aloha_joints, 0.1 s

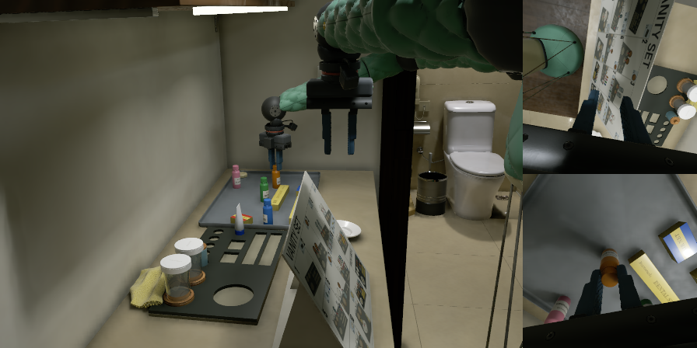R joints 46 84 -65 86 87 -70 -46, 628 -804 86, 0 0 -100, -74 68 0, 20. L joints 103 39 -96 128 100 -86 -16, 568 54 382, 0 0 -100, 97 -24 -1, 30. Torso joints 854. Base. Camera 740 921 620, -3 -95 -31, -100 5 -4
[1.804, 0.682, -1.669, 2.229, 1.742, -1.501, -0.285, 0.27, 0.804, 1.460, -1.142, 1.497, 1.510, -1.226, -0.798, 0.18, 0.854, 0.000, 0.000, 0.000]

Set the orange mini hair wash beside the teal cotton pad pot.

[1.804, 0.683, -1.669, 2.230, 1.742, -1.501, -0.285, 0.27, 0.809, 1.470, -1.134, 1.509, 1.511, -1.239, -0.795, 0.11, 0.855, 0.000, 0.000, 0.000]
